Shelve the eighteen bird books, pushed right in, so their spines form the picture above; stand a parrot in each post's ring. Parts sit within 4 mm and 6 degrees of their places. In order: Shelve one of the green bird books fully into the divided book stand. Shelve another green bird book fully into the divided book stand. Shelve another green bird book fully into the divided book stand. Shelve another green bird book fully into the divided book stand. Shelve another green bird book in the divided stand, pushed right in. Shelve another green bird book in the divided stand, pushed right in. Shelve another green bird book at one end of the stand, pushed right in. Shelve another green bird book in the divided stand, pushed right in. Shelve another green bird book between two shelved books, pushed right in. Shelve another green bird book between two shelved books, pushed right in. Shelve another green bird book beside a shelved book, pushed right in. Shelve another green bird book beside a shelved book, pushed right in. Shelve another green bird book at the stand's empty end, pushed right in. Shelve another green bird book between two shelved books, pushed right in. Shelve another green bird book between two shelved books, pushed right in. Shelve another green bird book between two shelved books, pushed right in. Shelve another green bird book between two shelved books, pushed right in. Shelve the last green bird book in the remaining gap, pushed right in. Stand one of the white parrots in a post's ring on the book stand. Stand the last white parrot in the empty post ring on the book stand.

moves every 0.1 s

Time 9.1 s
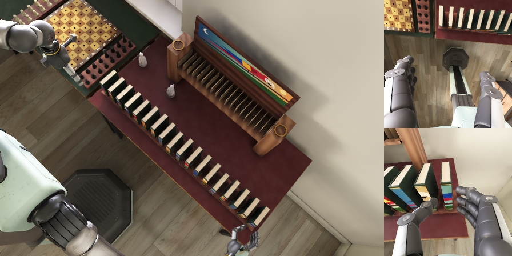C572 R581856243561542567574500433037t500470645i523524646m500524646r477524646e466801204 L396761391500600500574500433126t500576645i523426647m500426647r477426647e320686389

Rt500503500i500500501m500500501r500500501 L497499500
Rt500503500i500499500m500499500r500499500 L496499500
Rt500500501i500503500m500502500r500502500
hold
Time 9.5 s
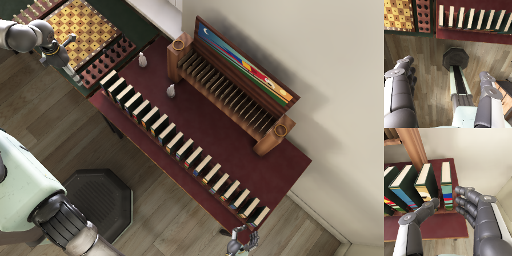C572 R581855243561542567574500433031t500474644i523522647m500523647r477523647e466801204 L396761392500600500574500433126t500576645i523426647m500426647r477426647e320686389

hold
R510504511r500501500
R520508521
R521506522
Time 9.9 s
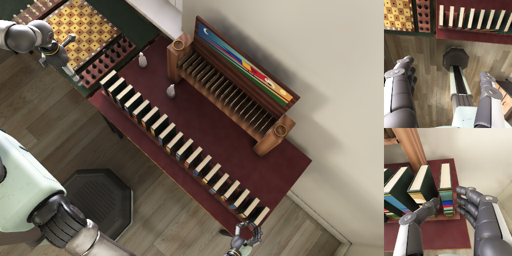C572 R587858249561542567574500433032t500474645i523524646m500524646r477524646e472799210 L396761392500600500574500433126t500576645i523426647m500426647r477426647e320686389

R515502517
R507499509
R500498502 L497499499
hold
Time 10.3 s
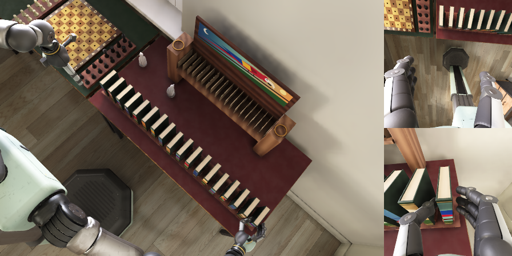C572 R591859252561542567574500433032t500474645i523524646m500524646r477524646e477797216 L396761392500600500574500433126t500576645i523426647m500426647r477426647e319686389

hold
Rt500502500i500499500m500499500r500499500
Rt500505500i500495500m500495500r500495500
hold
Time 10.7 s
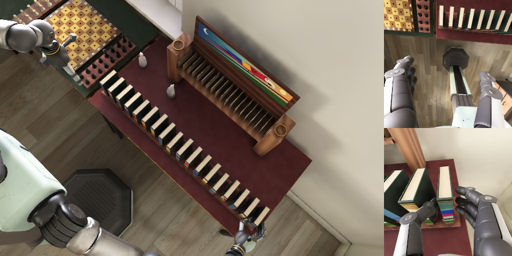C572 R590859252561542567574500433030t500475645i523523646m500523646r477523646e477797216 L396761392500600500574500433126t500576645i523426647m500426647r477426647e320686389

Rt500505500i500495500m500496500r500495500
Rt500499500i500495500m500495500r500495500
Rt500499500i500495500r500495500
Ri500495500m500495500r500495500
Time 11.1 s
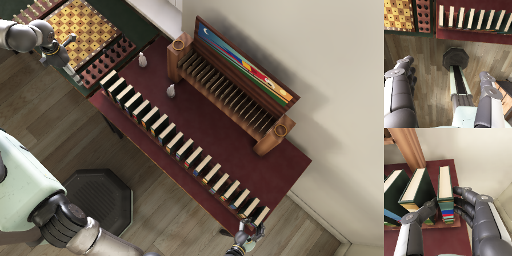C572 R590859252561542567574500433023t500476645i523517647m500517647r477517647e477797216 L396761392500600500574500433126t500576645i523426647m500426647r477426647e320686389

Ri500495500m500495500r500501500
Ri500499500m500499500r500499500
Rt500511496i500496498m500496498r500495498
Rt500521492i500492496m500492496r500489496
Rt500527489i500487495m500487495r500487495
R498495500t500525489r500487495
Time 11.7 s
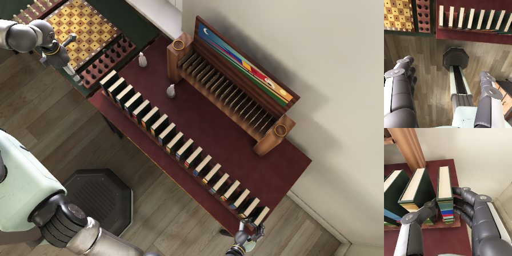C572 R591859252561542567574500433020t500478644i523515646m500515646r477515646e477797216 L396761392500600500574500433126t500576645i523426647m500426647r477426647e320686389

R498482501
R499466501i500487495m500487495
R500452503500500499500t500524490
R502445506e494492485
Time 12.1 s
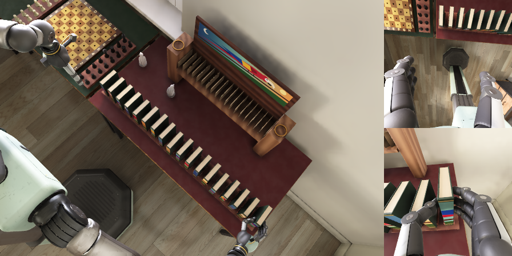C572 R591850253561543567574500432019t500478644i523515647m500515646r477515646e473797210 L396761392500600500574500433126t500576645i523426647m500426647r477426647e319686389

R504446509500501499500e499489489
R506447512500502499500
R502450518500502499500
R496455525
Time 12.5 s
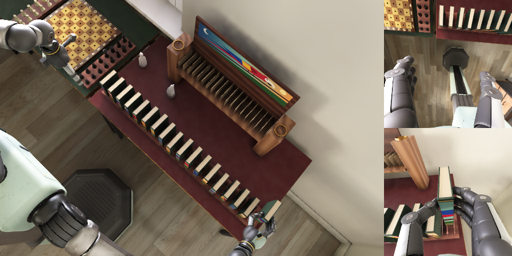C572 R594827257563543565572499431019t500478644i523515647m500515646r477515646e473794207 L396761392500600500574500433126t500576645i523426647m500426647r477426647e320686389

R485468533500501499500
R476479539
R470490543
R469494543e490518505
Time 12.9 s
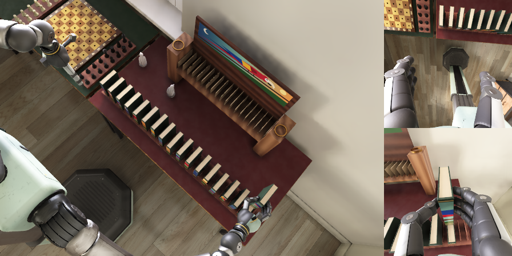C572 R585815275564543564571498430019t500478644i523515647m500515646r477515646e469800208 L396761392500600500574500433126t500576645i523426647m500426647r477426647e320686389

R468497544
R469497542
R469496543
R469497542
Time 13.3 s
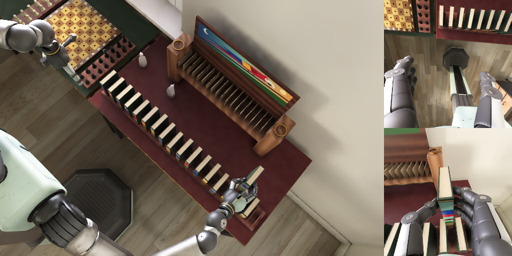C572 R572815294564543564571498430019t500478644i523515647m500515646r477515646e465808211 L396761392500600500574500433126t500576645i523426647m500426647r477426647e320686389

R468497544
R468496543e499510514
R469496543e500508515
R469497542
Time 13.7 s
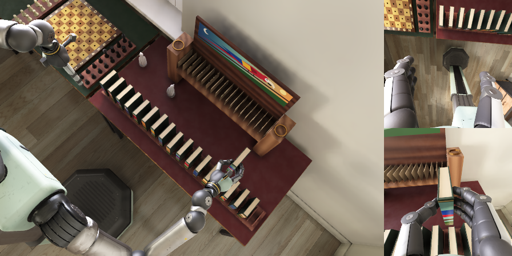C572 R559814313564543564571498430019t500478644i523515647m500515646r477515646e464813217 L396761392500600500574500433126t500576645i523426647m500426647r477426647e320686389

R468497543
R469497542
R469497543
R469497542e501509526
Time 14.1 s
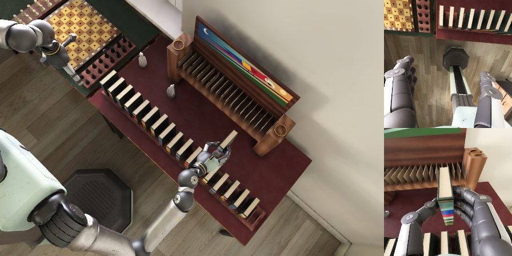C572 R546813333564543564571498430019t500478644i523515647m500515646r477515646e463818228 L396761392500600500574500433126t500576645i523426647m500426647r477426647e320686389

R468497542e501507526
R468496543e500507528
R469497542e500506529
R469497542e502504528
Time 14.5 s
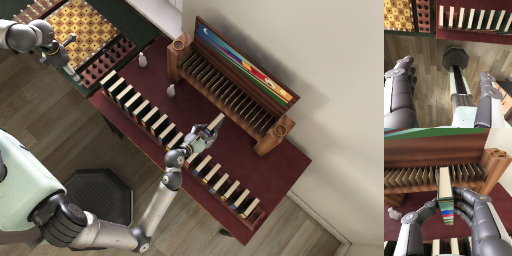C572 R533813352564543564571498430019t500478644i523515647m500515646r477515646e463822239 L396761392500600500574500433126t500576645i523426647m500426647r477426647e320686389

R469497542e505500528
R469497542e508496528
R474497537e510493526
R480497532e510493525
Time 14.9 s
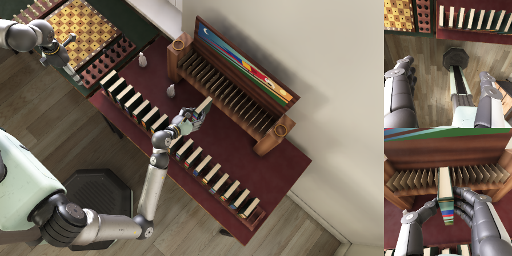C572 R521812370564543564572497430019t500478644i523515647m500515646r477515646e466820251 L396761392500600500574500433126t500576645i523426647m500426647r477426647e320686389

R492497526e508494524
R504498522i500486494e505494522
R509498517e503495519
R509499512e502497515
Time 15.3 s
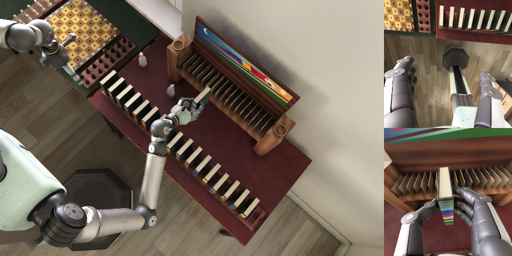C572 R521812381564542564571497430019t500478644i523515646m500515646r477515646e468818260 L396761392500600500574500433126t500576645i523426647m500426647r477426647e320686389

R507499507e501498510
R504497504e501498507
Re501499504
hold
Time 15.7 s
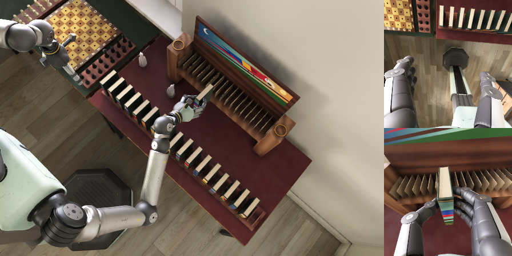C572 R523812383564542564572497430019t500478644i523515646m500515646r477515646e469818262 L396761392500600500574499433126t500576645i523426647m500426647r477426647e320686389

hold
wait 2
R499498499500500500500
R502499501501500500500
R506500505502500499500
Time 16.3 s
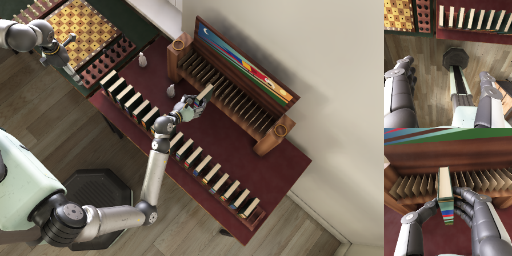C572 R524812383564542564572498430019t500478644i523515646m500515646r477515646e469818263 L396761392500600500574499433126t500576645i523426647m500426647r477426647e320686389

R507500506502500498500
hold
hold
hold
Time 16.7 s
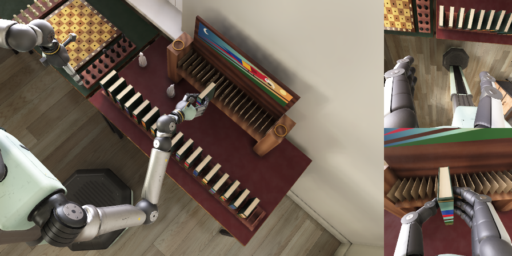C572 R526812385565540565572498430019t500478644i523515646m500515646r477515646e469817264 L396761392500600500574499433126t500576645i523426647m500426647r477426647e320686389

R499498499
hold
R500498500
R501499501
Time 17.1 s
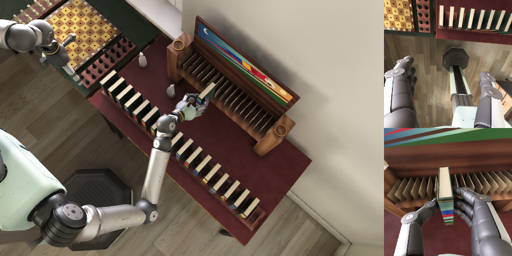C572 R526812385565540565572498430019t500478644i523515646m500515646r477515646e469817264 L396761392501600500574499433126t500576645i523426647m500426647r477426647e320686389

R503499503501500500500
R505498506e503495508
R505498506
Rt500523491i500485494
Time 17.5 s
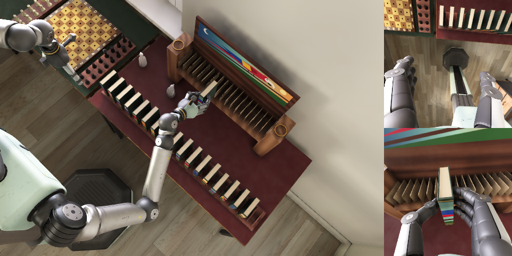C572 R529812388565540565572498430019t500478644i523515646m500515646r477515646e470816266 L396761392500600500574500433126t500576645i523426647m500426647r477426647e320686389

hold
R499498499
hold
R504498505
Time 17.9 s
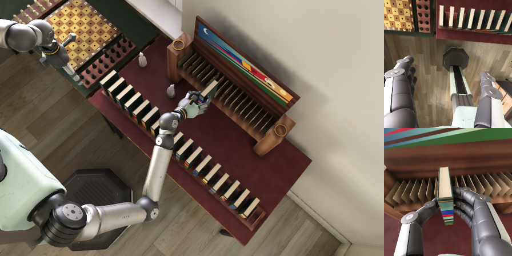C572 R529812388564540565572498430019t500478644i523515646m500515646r477515646e470816266 L396761392500600500574499433126t500576645i523426647m500426647r477426647e319686389

R513499515
R520499522
R522499525
R520499524e505484527
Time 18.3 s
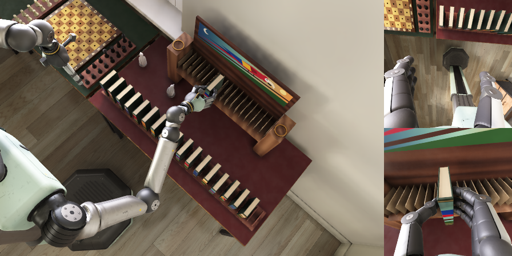C572 R537813397565540565571498430019t500478645i523515646m500515646r477515646e471812276 L396761392500600500574500433126t500576645i523426647m500426647r477426647e320686389

R519498522e506482527
R517498518
R511500513
R506502507
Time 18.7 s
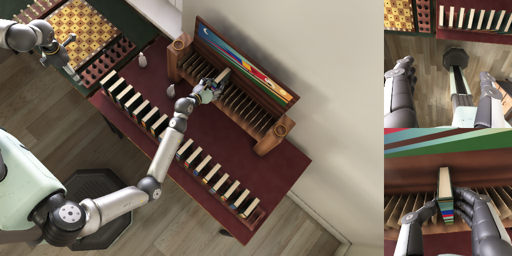C572 R544813405565540565572498430019t500478645i523515646m500515646r477515646e472806285 L396761392500600500574500433126t500576645i523426647m500426647r477426647e319686389

R502503503
R501502501
hold
R501502501
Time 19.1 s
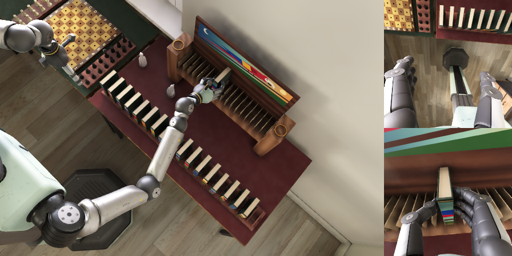C572 R545814406565540565572498430019t500478645i523515646m500515646r477515646e472805286 L395761392501600500574499433126t500576645i523426647m500426647r477426647e320686389

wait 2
Rt500512496i500493497m500493497r500494498
R501502501t500501500i500499500m500499500r500499500
Rt500499500i500501500m500501500r500501500
hold
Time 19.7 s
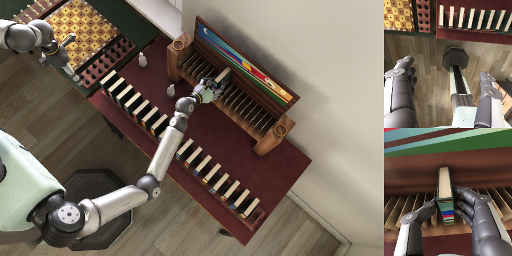C572 R545814406565540565572498430023t500476645i523516647m500517646r477517646e472806286 L395761392501600500574499433126t500576645i523426647m500426647r477426647e320686389

Rt500499500i500501500m500501500r500501500
Ri500501500m500501500
Rt500496500i500504500m500504500r500503500
Rr500504500
